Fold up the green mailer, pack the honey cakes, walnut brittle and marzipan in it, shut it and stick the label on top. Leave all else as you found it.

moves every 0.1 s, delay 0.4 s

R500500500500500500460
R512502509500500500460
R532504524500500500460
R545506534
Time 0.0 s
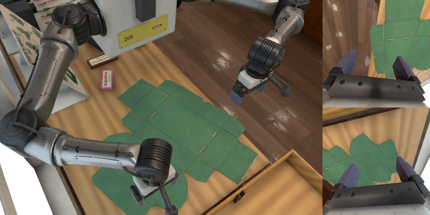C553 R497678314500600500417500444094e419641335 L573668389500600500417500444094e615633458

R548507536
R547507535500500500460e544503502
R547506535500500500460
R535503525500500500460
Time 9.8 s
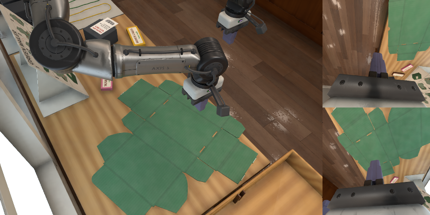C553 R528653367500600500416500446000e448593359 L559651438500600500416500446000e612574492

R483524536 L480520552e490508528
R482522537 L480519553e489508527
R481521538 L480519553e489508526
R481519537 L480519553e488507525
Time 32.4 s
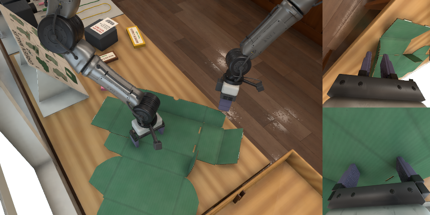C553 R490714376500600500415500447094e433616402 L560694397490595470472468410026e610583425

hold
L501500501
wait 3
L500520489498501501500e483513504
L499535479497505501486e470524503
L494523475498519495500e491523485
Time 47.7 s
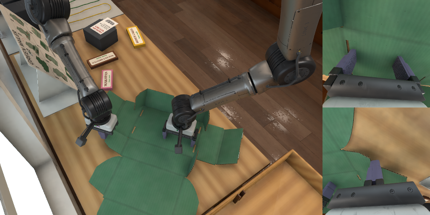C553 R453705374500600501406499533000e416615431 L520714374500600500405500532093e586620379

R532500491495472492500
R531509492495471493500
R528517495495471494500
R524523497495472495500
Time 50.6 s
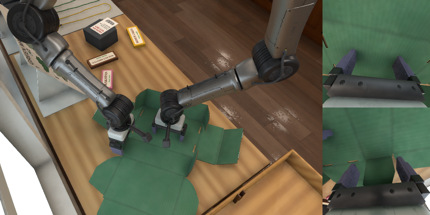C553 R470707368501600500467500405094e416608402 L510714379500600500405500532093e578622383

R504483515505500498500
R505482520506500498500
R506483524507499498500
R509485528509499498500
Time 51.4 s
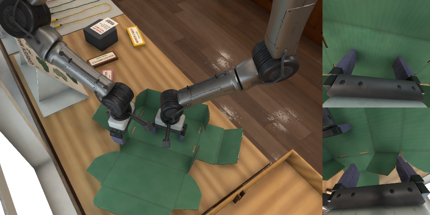C553 R471697375503600506468506406094e410606405 L510714379500600500405500532093e578622384

R508509531e503506508
R507512527503500499500 L502508500e499502495
R504513517499500501500 L506491501e511498497
R501511508496500502489 L512471501500500500460
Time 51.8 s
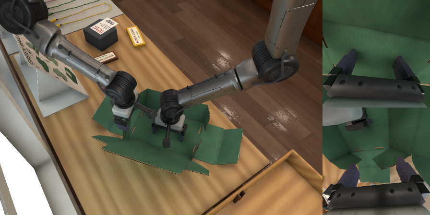C553 R475692386505599514468515407094e408606409 L510714379500600500405500532093e578622383

R500509501496500502500 L517457501500500500460
R499509499498500501479 L521455499500500501460
R499510499498501501500 L526458499
R499509498497501501481 L530462497500500500460
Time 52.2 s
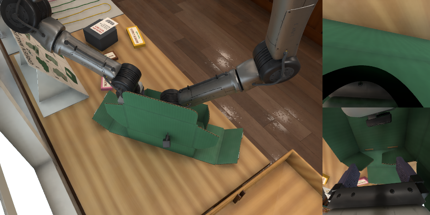C553 R478694396505599514468515406093e409608413 L511712379500600500405500532094e580622383

R499508498495501501500 L538474491500500499460e539480490
R499507498494501502500 L548487487500500499460e542477483
R500506499496500502500 L553495483500500500460e543474480
R500506501 L553499483500500500460e540472480
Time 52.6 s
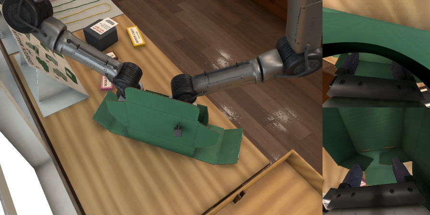C553 R478695394503600508468509406073e410608414 L519694379499600500405499532077e595616384

L553501482500500500460e536471479
L552502483e533470479
L551508484e527473480
L549516485e519478482
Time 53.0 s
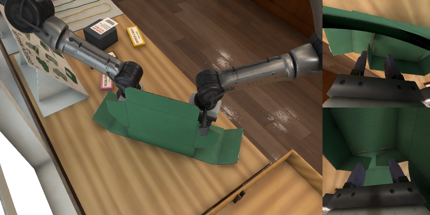C553 R477696392500600500468500405062e410609415 L538686374499600500405499532041e613606378

L543527486e509489486
L536537488e499501491
L525545492e489514498
L515546496e482521502
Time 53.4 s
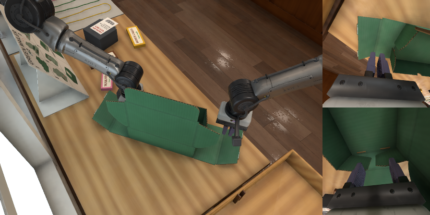C553 R477696392500600500468500405062e410609415 L561688366499600500405499532005e627594369

L507534498e483518502
L503519500e490511501
L501508501e495505501
Le499502500
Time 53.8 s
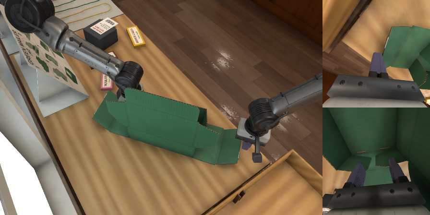C553 R477696392500600500468500405062e410609415 L576703361499600500405499532000e627593365

L501499500
hold
L499499501500500501540
R503506502501496500500 L490498504502500507540
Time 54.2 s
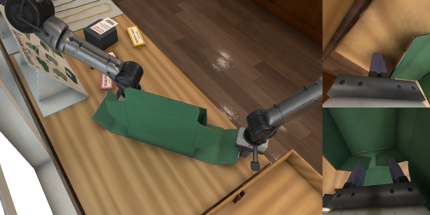C553 R477696392500600500468500405062e410609415 L578714360499600500405499532000e622599366

R505506501501493500500 L480496508504500513540
R506506500501491499500 L475495509505500515540
R506506500501491499500 L476495509505501515540
R504506501501494500500 L484496505504500510540
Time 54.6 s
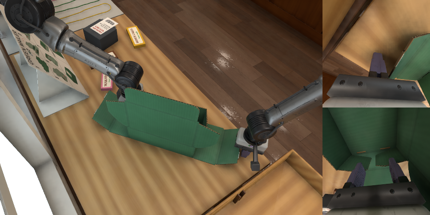C553 R477696392500600500468500405061e410609415 L577713360499600500405499532000e622599366

L496498502502500503540
hold
hold
hold
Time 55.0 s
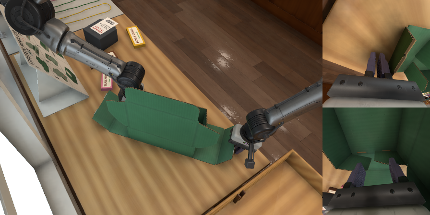C553 R479696392500600500479500402061e411609413 L567712364478597507408477532014e623598362

hold
hold
L498499501
L496492502499500500500
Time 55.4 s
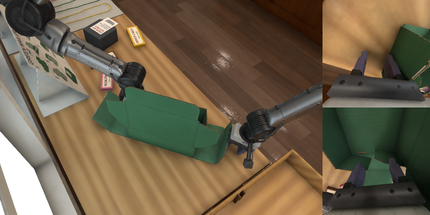C553 R479696392500600500481500402062e412609412 L567711364476597509409474532049e623598361

L492483503499500498500
L488477505498500494500
L483474507497500491509
L477474509496499490500
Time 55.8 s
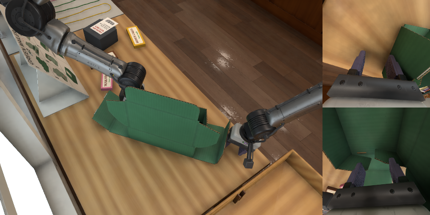C553 R479696392500600500481500402061e412609412 L567710364476597508409475532053e623598361

L473476510496500490516
L469480511497500491500e484515517
R500506503500499499496 L466486513498500493500e479518515
R499507501497499500500 L465494513499499497500
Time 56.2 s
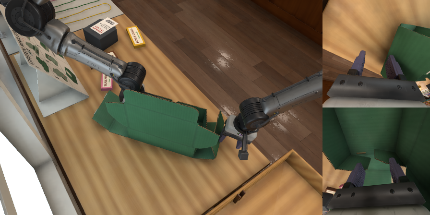C553 R479696391500600500481500402062e411609412 L561700366486599505407485533053e625596366

R499507500494499501490 L466501513500499501503
R499507500492498502500 L472507510501500502500
R499507500491498501500 L477511508500500500487
R499507500494499501500 L485514506498500495500
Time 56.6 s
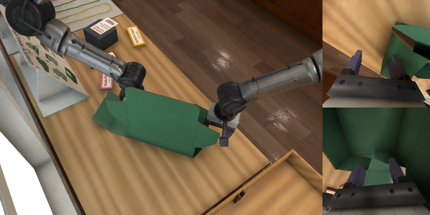C553 R479696391500600499482499402061e412609412 L548692370497600501406496533068e620601373

R499507502 L490515504497500491476
R499507502 L496516502497500489500
L500516500496500489472
L504516499496500489500
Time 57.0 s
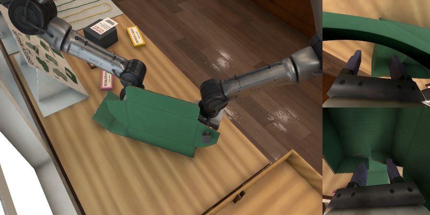C553 R479697390498599486484486402050e412610415 L537695374496600501406496533071e611608378

L506515499497500490486
L509513498497500490500
L511511497496500489500
L514510496496500489500
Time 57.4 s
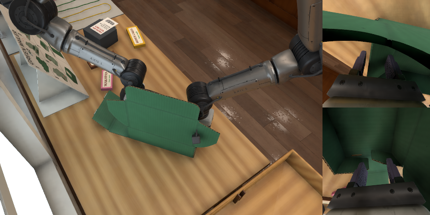C553 R479697390498599486484486402050e412610415 L535702375511599496406512533045e601613382

L515509496497500490500
L513510496498500493500
L510511497
L508511498e497502494
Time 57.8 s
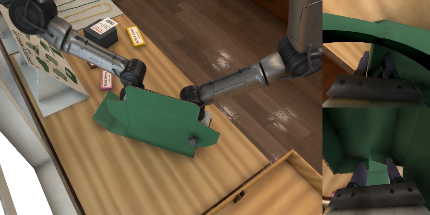C553 R479697390498599486484486402050e412610415 L537707374525596491409527532036e594616383

R501506501 L508511498
R501501501 L508512498
R500495501 L508512498
R501492501
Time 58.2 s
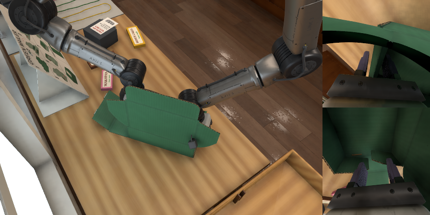C553 R479697390498599486484486402050e412610415 L539709373532594489411533531036e591618384

R501491501 L508511498
hold
hold
R501500500
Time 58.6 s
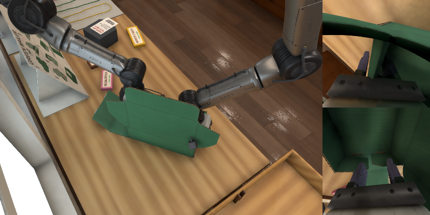C553 R479696391497599486484486402051e412610416 L540710373532594489411534531036e591618383

hold
hold
hold
R502500499
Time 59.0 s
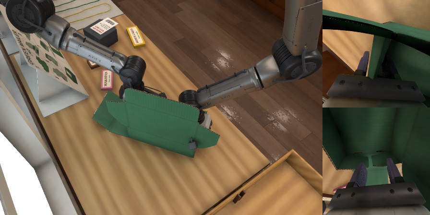C553 R479694391497599486484486402051e411609416 L540710373531594489411533531036e591618382

R503500499
hold
hold
hold
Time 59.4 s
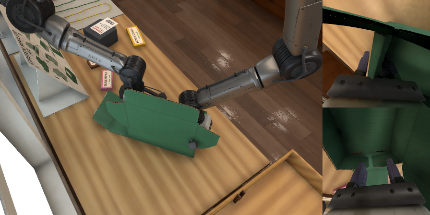C553 R479694391497599486484486402051e411609416 L540710373531594489411533531036e591618382

R494499514504504499460e492497506 L505504499500500500500
R488498529507509498460e486495516 L503499500500500502500
R486499536509511498460e485494522 L499498502503500509500
R488501533508510498460e488495521 L497498502505500517500
R492505520505506498463 L497497501506500520500
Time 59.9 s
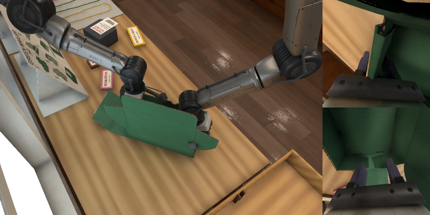C553 R479694390497599486484486402051e411610416 L540710373531594489411533531036e591618382

R497509509502503499500 L495496501507500520490
R499511502501501500500 L496497501504500513490
R501511500 L499499500501500505490
R499510499
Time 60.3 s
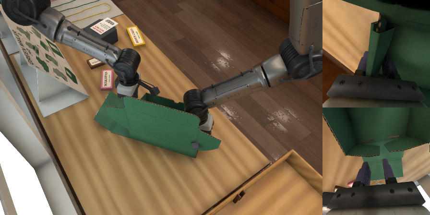C553 R474693404499600498470498405028e405608423 L539709374519598493407520532035e596616381

R502510498 L500500500500500500490
R514506489 L500500500500500500490
R526502480 L500500500500500500490
R535500482 L501500499500500499490
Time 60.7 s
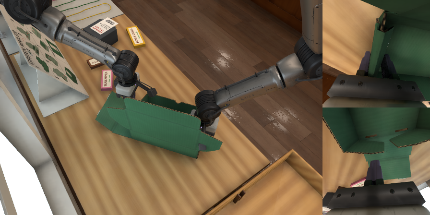C553 R473698406500600500467500405000e406608425 L538708374500600499406500533027e603613379

R538500493 L500500500500500499491
R538501508e528513496 L499500501500500500492
R532497515e522510501 L500501501500500500493
R513481507500501500500e501501502 L500501500
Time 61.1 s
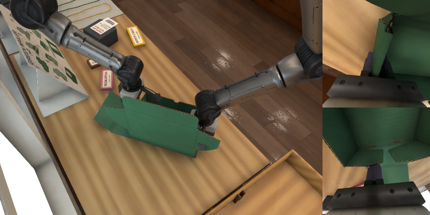C553 R479700402500600500467500405000e412611421 L538708374499600499406500533018e603613379

R491466496500504500500e481491501 L499500500
R470472493500515500500e470487512
R460487499500527500500e468486526
R455496502500533500500 L501500501500500500496
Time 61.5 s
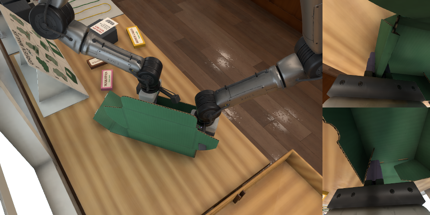C553 R494700403500600500467500405000e423617419 L538708374500600500406500533010e603613379

R454498501500533500500 L500500500
R455499501500533500500
R456499503500534500500
R456501503500534500500
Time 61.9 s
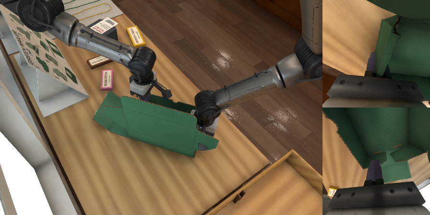C553 R485689402500600500448500415000e413612425 L538708374500600500406500533009e603613379

R458505503500533500500e485485525
R461513505500533500500e490489522
R464521507500533500500e497494521
R467529510500532500500e503499518
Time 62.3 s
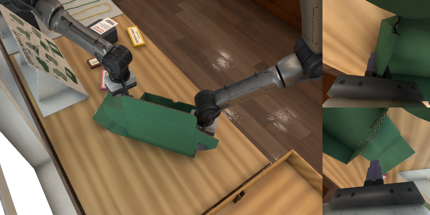C553 R465688402500600500413500451000e402606440 L538708374500600499406500533009e603613379

R471534509500530500500e508503513
R481537507499521501500e513510504
R491537503499511501500
R498528501
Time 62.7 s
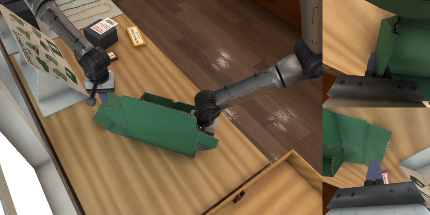C553 R448693405501600500400501500000e398601450 L538708374500600499406500533009e603613379

R499516500
R499507500
hold
hold
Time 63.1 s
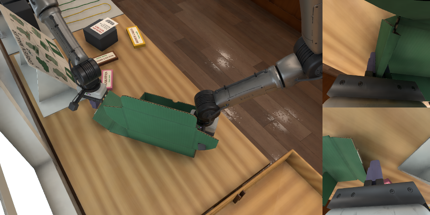C553 R439709408500600500405500532000e403605452 L538708374500600499406501533009e603613379

hold
hold
hold
hold
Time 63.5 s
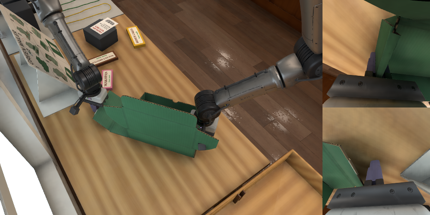C553 R439714408500600499405500532000e405607451 L538708374500600499406501533009e603613379

R499500499
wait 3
R512497497498500493540
R524495493496500486540
R528495491495500483540
R526495492495500484540
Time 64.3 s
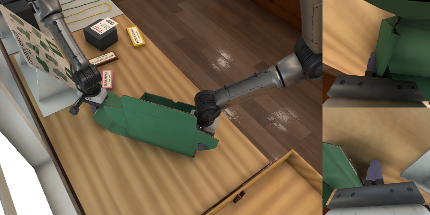C553 R439714408500600499405500532000e405606451 L538708374500600499406501533009e603613379

R516496495497500490540
R506499499499500497535
hold
hold
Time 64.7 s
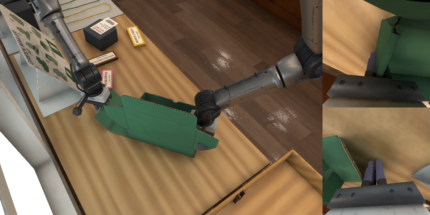C553 R447712405516599494407517532010e405606451 L538708374500600499406501533009e603613379

hold
R501498499
R504491498
R508483497501500502500
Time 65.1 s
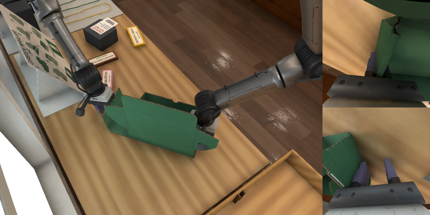C553 R451711404524597492409526531046e404606450 L538708374500600499406501533009e603613379

R513477496502500506500
R517474495503500509509e503502501
R523474493503500510500
R527475490503500511516
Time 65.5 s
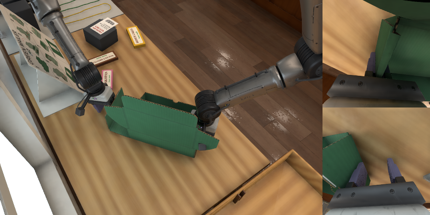C553 R451709404524597492409526531053e404605451 L538708374500600499406501533009e603613379

R532479489503500509500
R535485488502500507500
R536494488501500503500
R535501488499500499500
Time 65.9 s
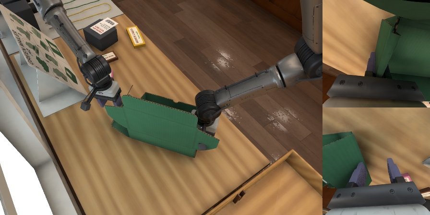C553 R457699402513599496406513532053e405606452 L538708374500600499406501533009e603612379

R528507491e519512487
R523511493500500500490
R515513494502500504500
R509515497503500509478
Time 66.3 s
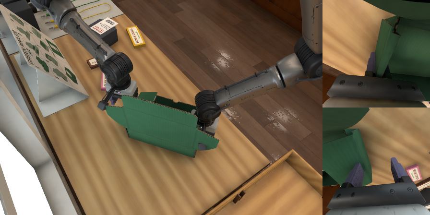C553 R471692397504600499406504533069e414613447 L538708374500600499406501533009e603613379

R504516499504500511500
R501516501504500511480
R497516501503500511500
R495515502503500510493
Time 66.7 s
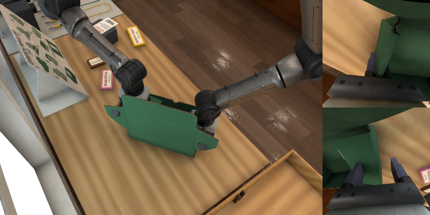C553 R481696393503600499406503533069e422618442 L538708374500600499406500533009e603613379

R492513503503500510500
R489512504504500510500
R487512505504500511500
R487510504503500510500
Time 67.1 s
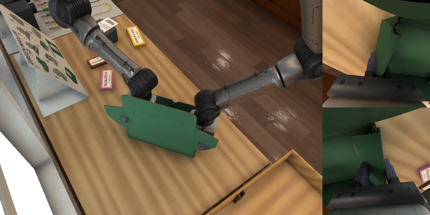C553 R482703393487599504406486532040e431621437 L538708374500600499406501533009e603613379

R490510503502500506500
R493511503
R495511502
R495510502
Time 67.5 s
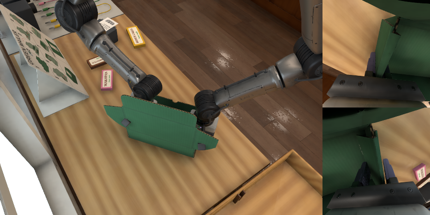C553 R479707394473596509409472531036e435623434 L537708374500600499406500533009e602613379

R495511502
R495512502e501501495
R495512502
hold
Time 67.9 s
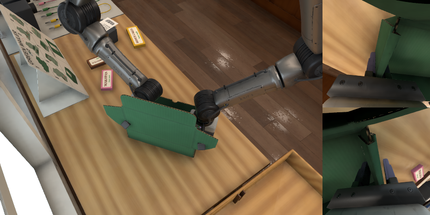C553 R477710395469594511411467531035e437623433 L537708374500600499406501533009e602613379

hold
hold
hold
hold
